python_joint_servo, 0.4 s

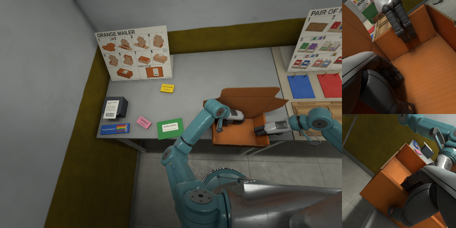R joints 28 34 -38 116 70 -73 -41, 363 -72 857, 1 15 -99, 2 99 15, 17, tips 16 33 123, 21 65 125, 4 66 124. L joints 35 23 -39 102 60 -78 -30, 422 59 838, -8 -4 -100, -24 97 -2, 50, tips 14 -15 125, 21 -79 125, 4 -79 125. Torso joints 305. Base. Camera 149 251 1648, 37 16 -91, 5 -99 -15
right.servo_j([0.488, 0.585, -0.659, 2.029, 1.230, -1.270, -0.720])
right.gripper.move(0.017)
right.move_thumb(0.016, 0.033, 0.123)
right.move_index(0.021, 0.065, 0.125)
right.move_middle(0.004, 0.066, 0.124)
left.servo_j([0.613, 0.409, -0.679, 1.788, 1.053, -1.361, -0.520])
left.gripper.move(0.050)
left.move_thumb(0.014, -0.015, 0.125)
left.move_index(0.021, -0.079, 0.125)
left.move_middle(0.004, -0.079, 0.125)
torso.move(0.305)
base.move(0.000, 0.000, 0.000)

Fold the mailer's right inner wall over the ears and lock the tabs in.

right.servo_j([0.423, 0.610, -0.601, 1.992, 1.342, -1.193, -0.850])
right.gripper.move(0.002)
right.move_thumb(0.019, 0.058, 0.112)
right.move_index(0.020, 0.046, 0.118)
right.move_middle(0.004, 0.057, 0.122)
left.servo_j([0.601, 0.411, -0.683, 1.764, 1.052, -1.358, -0.527])
left.gripper.move(0.054)
left.move_thumb(0.020, -0.009, 0.125)
left.move_middle(0.004, -0.076, 0.126)
torso.move(0.304)
